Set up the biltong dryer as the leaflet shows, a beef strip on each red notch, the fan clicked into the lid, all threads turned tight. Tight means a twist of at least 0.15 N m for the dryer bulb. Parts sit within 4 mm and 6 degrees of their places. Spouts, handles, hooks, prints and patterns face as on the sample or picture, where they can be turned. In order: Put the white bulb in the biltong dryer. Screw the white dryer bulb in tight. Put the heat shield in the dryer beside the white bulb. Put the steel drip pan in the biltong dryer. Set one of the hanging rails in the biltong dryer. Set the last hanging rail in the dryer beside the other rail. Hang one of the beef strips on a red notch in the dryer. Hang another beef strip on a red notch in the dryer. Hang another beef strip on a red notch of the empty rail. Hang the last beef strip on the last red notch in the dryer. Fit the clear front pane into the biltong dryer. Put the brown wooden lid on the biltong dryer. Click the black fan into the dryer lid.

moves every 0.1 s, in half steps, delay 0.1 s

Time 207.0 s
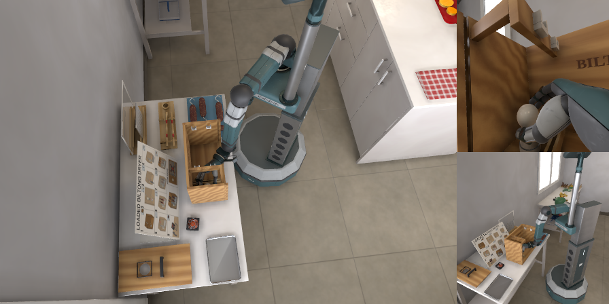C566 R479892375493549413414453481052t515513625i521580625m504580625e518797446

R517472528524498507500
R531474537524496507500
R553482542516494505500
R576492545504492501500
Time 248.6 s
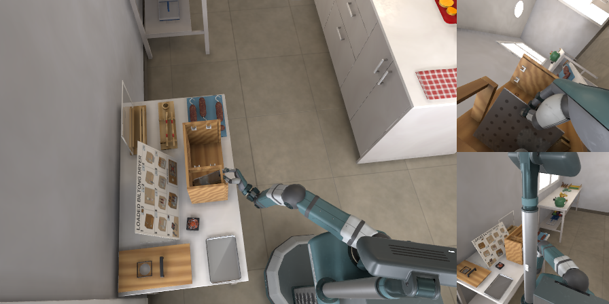C566 R496883387402481500500497600000t527543622i522554626m503553626e569814341

hold
R505506496
R504502498
R503500499
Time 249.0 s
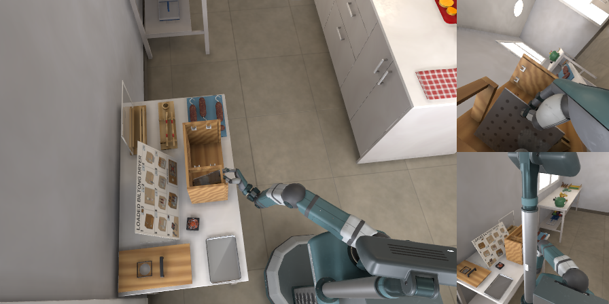C566 R496883387402482500500498600000t527543622i521554626m503550624e569812341

R501496498m501492495
hold
Rt496534479m502493496
hold
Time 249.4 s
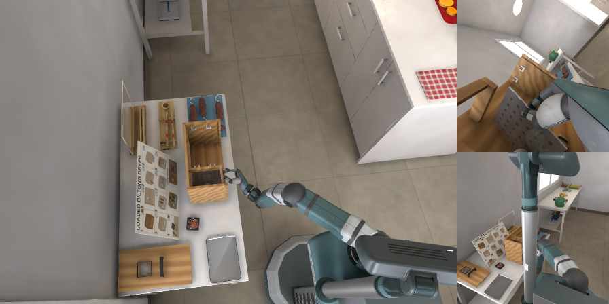C566 R497883387401483500501499600000t527543622i521554626m502549623e569811341

R499508497
R499516497
R499522497
R498522496
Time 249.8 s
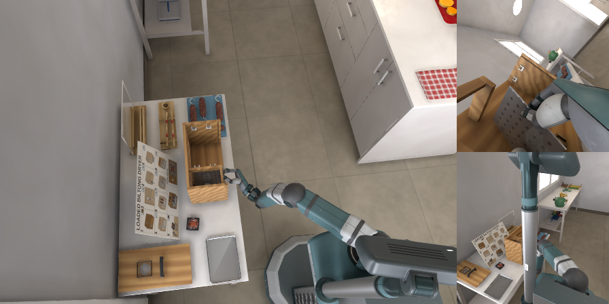C566 R497885387401483500501499600000t527543622i521554625m506549624e569814341

R498520496
R498518496
R498514496
hold
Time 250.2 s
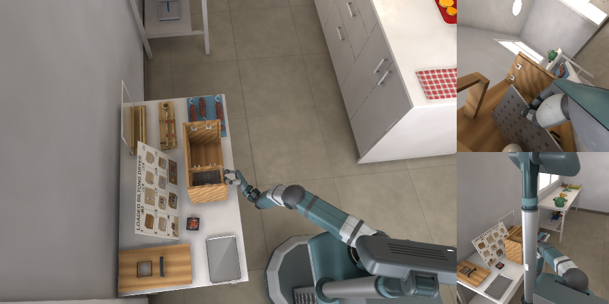C566 R497888387402482500501499600000t527544622i521554626m506549624e570817341

hold
hold
R496504495t494528484i498475487m499494497
Rt493522489i498479490m499497498
Rt492515494i499484493m499500500
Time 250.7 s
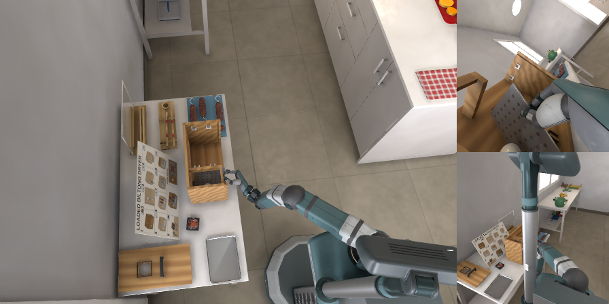C566 R497889387402482500501499600000t527544622i521554626m505550624e570818341

Rt491508497i499488495m499503501
Rt491506498i498490496
Rt491505499i498492497
R498502499t491503499i499493497m500498499
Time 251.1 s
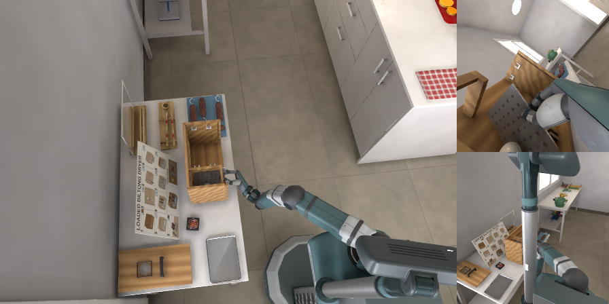C566 R497889387402482500500499600000t525542623i521555626m504552625e570818341

Rt492502499i500493498m500498499
Rt494501499i500494498m500499499
Rt496501500i500495499m500501501
Rt496501500m500501500
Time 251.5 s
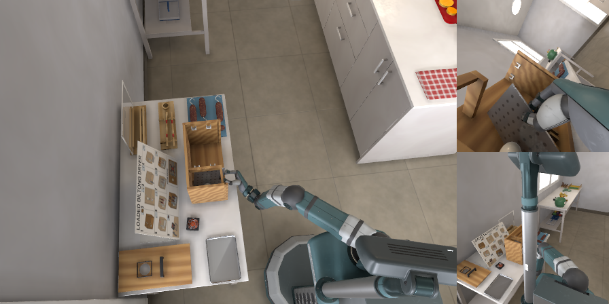C566 R497889387402483500500499600000t520539624i521555626m504551624e570818341

Rt497500500i500496499
hold
Rt497501500i500497499
Rt497501500
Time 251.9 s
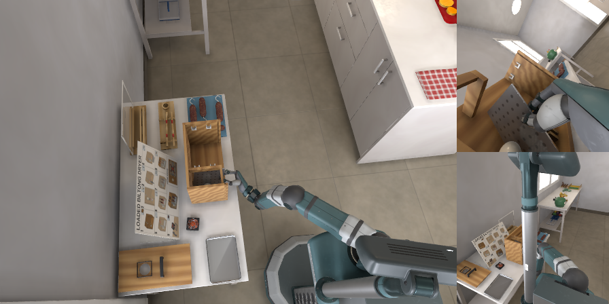C566 R496889387402483500500499600001t519537624i521554626m504552624e570818341

hold
Rm500501501
hold
R499500497t498502499
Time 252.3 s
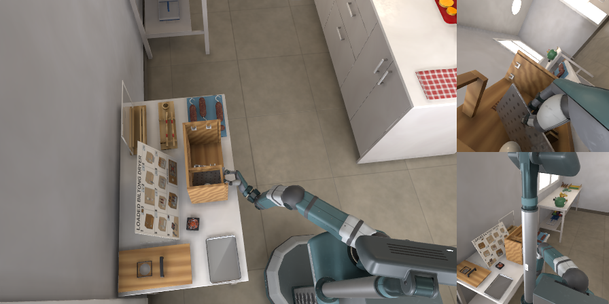C566 R496889387401483500500499600003t518536625i521554626m504553625e570818341

Rt499504499m500499500
R499500497t501509497i499495498m500498499
R501502496t503514495i499492497m500497498
R499502494t504515494i499491496m500497498
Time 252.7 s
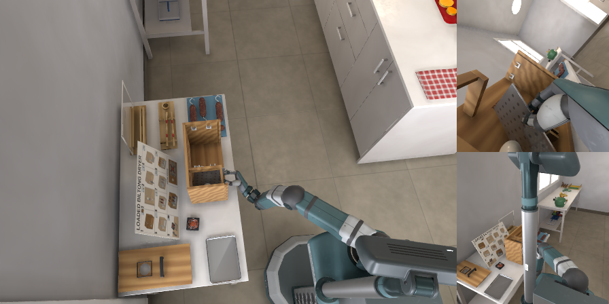C566 R497889386401483500500499600000t519538624i521555626m504551624e569818340

R499500494t504514495i499490496m500497499
R501498496500500500500
Rt502512496
hold
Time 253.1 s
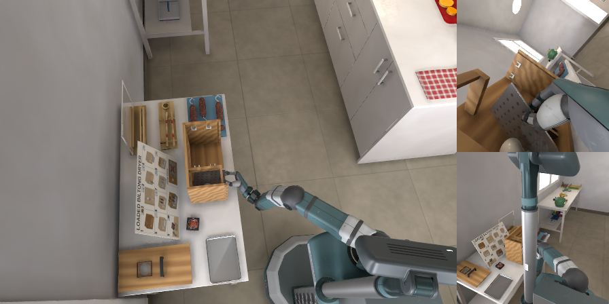C566 R497889385401483500500499600000t521540624i521555626m504550624e569817340

R500500500
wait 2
R500500500
Rm500499500
R498500499
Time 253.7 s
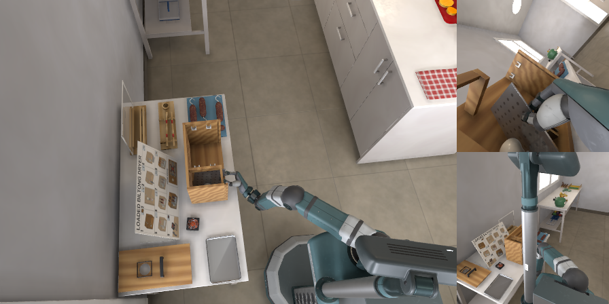C566 R497889385401483500500499600000t521540624i520555626m504550624e569817340

hold
hold
hold
R501500496t500508497i500492497m500500499
R501498491500498500500t499506498i500493498
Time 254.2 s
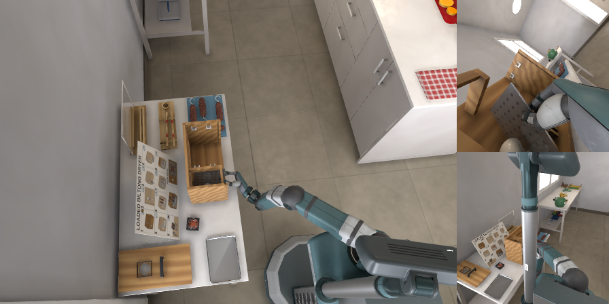C566 R496889385401483499500499600000t521540624i521555626m504551625e569817340

R501498491t498504499i500494499
R501498491t498503499i500495498m501500500
R501498491t498503499i500496498
R501498491t498503499
